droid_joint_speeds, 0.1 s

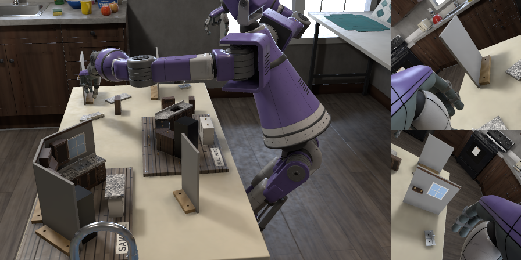R joints 138 108 -83 122 96 -82 5, 346 -425 287, 0 0 -100, 99 17 0, 63, tips 15 7 124, 23 86 125, 6 85 125, -10 40 66. L joints 110 29 -94 65 80 -36 12, 708 93 125, 15 -8 -98, -86 48 -17, 29, tips 15 -24 125, 24 -68 126, 6 -68 126, -10 -40 66. Torso joints 439. Base. Camera -326 1585 831, 32 -84 -44, -93 -36 1

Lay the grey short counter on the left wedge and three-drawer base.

[0.00, 0.00, 0.00, 0.00, 0.00, 0.00, 0.00, 0.34, 0.000, 0.000, 0.000, 0.000, 0.000, 0.000, 0.000, 0.000, 0.000, 0.000, 0.000, 0.000, -0.27, -0.09, 0.01, -0.18, -0.11, 0.22, -0.06, 0.70, 0.000, 0.000, 0.000, 0.000, 0.000, 0.000, 0.000, 0.000, 0.000, 0.000, 0.000, 0.000, 0.000, 0.000, 0.000, 0.00]
